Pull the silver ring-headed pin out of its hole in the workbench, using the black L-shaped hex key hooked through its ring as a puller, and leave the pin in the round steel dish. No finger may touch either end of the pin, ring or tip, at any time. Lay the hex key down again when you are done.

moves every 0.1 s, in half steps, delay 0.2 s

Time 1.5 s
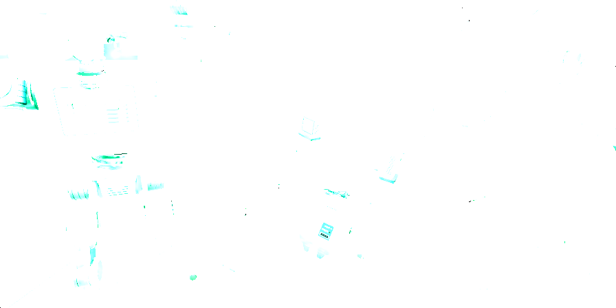C526 R419576420500600501404500472094e348520410 L466550467500600500404500473094e499509530

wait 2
L505498497499496502500
L513494493495490505500
L522490489490484509500
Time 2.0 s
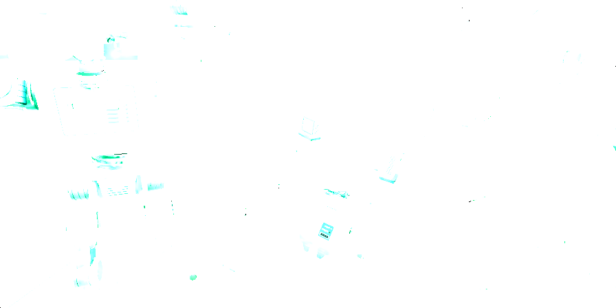C526 R419576420500600501404500472094e348521410 L466550467500600500404500473094e499509530

L531486484486476512500
L543484482485470514500
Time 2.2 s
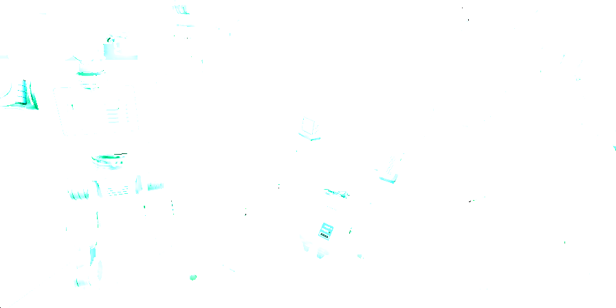C526 R419576420500600501404500472094e348521410 L468549467498600498405497470094e500510531

L552484477484466518500
L562486475483460523500e538552512
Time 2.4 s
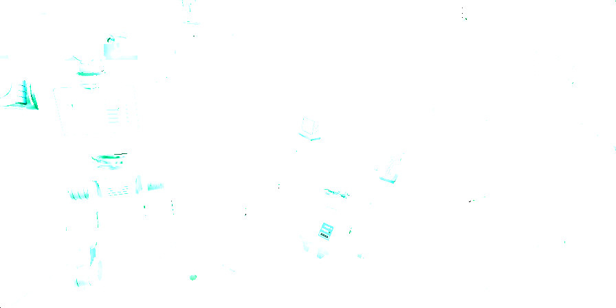C526 R419576420500600501404500472094e348521410 L471548465494600493408491462094e502512532

L574490474484454527500e541562509
L582498472487450530500e540566505
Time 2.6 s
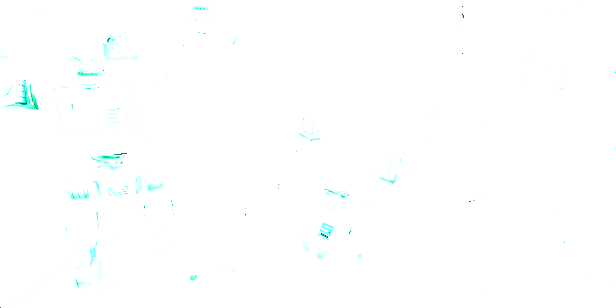C526 R419576420500600501404500472094e348521410 L476546462488598486414483452094e505517534

L590508470489446533500e542574502
L593522467492444537500e542580494
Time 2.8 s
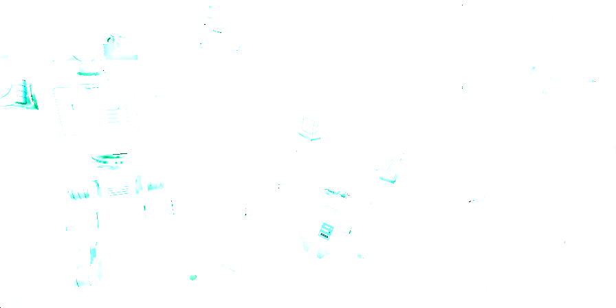C526 R419576420500600501404500472094e348521410 L482545460483596479422474442094e509523535

L594536461497444540500e541586484
L590552454502444543500e539588472
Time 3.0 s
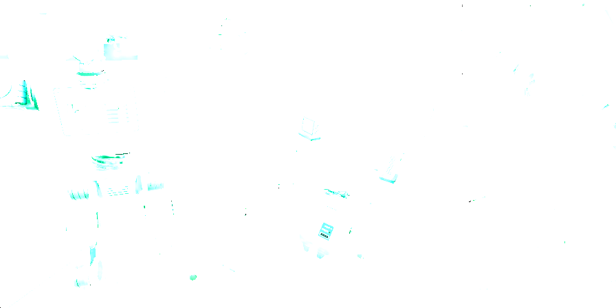C526 R419576420500600501404500472094e348521411 L494545456474591469444459428094e514531535

L584568447509446545500e536590461
L573584437517448543500e532586445
